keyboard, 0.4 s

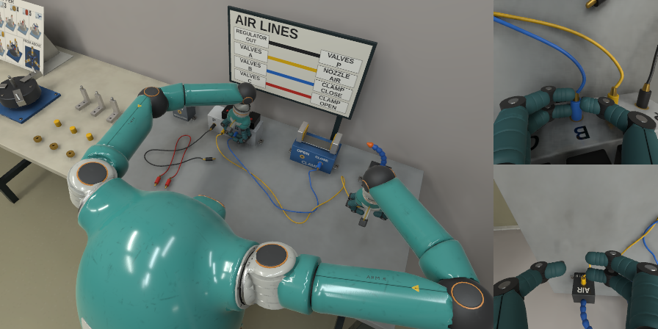R 375 822 516, 24 94 22, -87 11 48, 23, tips 0 -20 129, 12 19 131, -12 20 131. L -32 911 903, -18 98 10, -84 -20 50, 5, tips 0 13 129, 12 -9 130, -12 -11 130. Base. Camera 943, 1 76 64, 100 -2 0

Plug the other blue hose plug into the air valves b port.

R> x1 L> s1 z13 thumb 0 23 12 index 0 -24 9 middle 0 -23 9
